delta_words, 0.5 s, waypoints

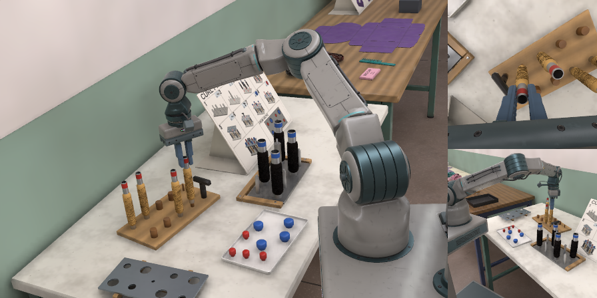R -182 742 1385, 0 100 0, -89 0 -46, 15. Base. Camera 906, -5 46 89, 99 10 0

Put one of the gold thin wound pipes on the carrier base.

R right 56 up 80 away 14 close 4
